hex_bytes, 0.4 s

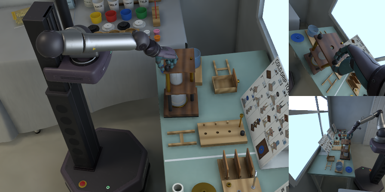R -22 1175 1305, 1 100 0, 88 -1 48, 25, tips 15 27 124, 23 67 125, 7 67 125, -10 39 64, -22 40 57. Base. Camera 1490, -7 72 69, 99 10 0

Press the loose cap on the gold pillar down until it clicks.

80580471B8148197FFBD780080080080080080080080080080080D7FE800800800800800800
